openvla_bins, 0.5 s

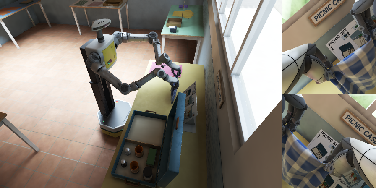R 321 -66 1528, 25 69 68, 96 -11 -25, 0, tips 17 41 134, 26 55 136, 2 54 135, -11 49 131. L 365 -182 1640, 24 73 64, -89 -10 45, 1, tips 17 -39 134, 25 -55 136, 2 -56 136, -11 -51 131. Base. Camera 1326, -5 -70 -71

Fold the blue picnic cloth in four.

91 147 163 128 129 127 0 128 128 128 128 128 128 128 128 128 128 128 128 90 147 163 128 128 128 0 128 128 128 128 128 128 128 128 128 128 128 128 128 128 128
